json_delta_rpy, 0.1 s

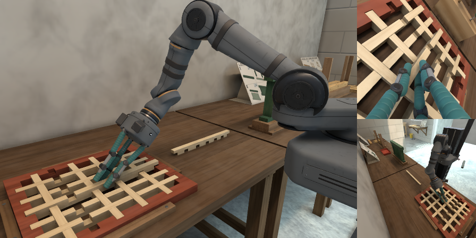R 503 448 40, 0 74 -67, 0 67 74, 21. Base. Camera -51 684 397, 70 -64 -31, -67 -74 1

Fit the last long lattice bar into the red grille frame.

{"arm": {"position": {"x": -0.3, "y": 0.9, "z": -2.3}, "grip": 0.07}}
